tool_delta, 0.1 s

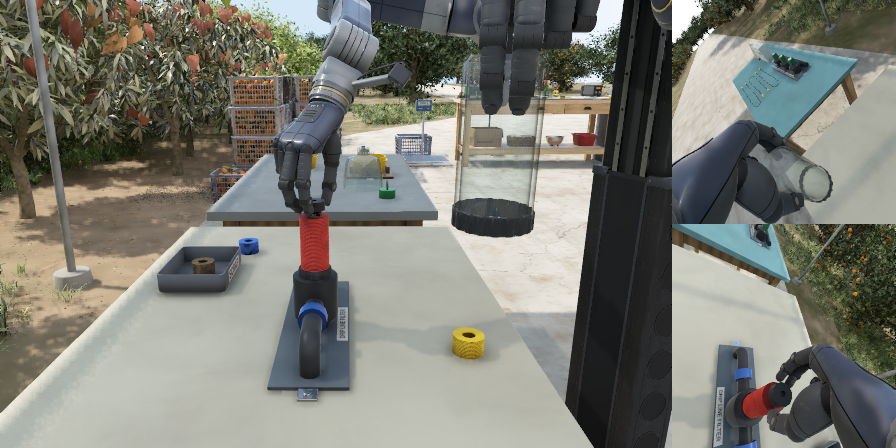R -31 173 731, 0 100 1, -58 1 -82, 37, tips 15 21 124, 24 73 125, 6 73 125, -10 40 66, -21 39 59. L 119 12 386, 0 100 0, 25 0 97, 50, tips 15 -13 124, 24 -78 126, 6 -77 126, -10 -43 56, -22 -41 51. Base. Camera 369, 0 27 96, 100 1 0

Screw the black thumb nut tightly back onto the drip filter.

R499502500500500470500t500500500i500500500m500500500r500499500l501500500 L500499500500500500485t505449481i497527493m499526490r500501500l500500500 B500500500
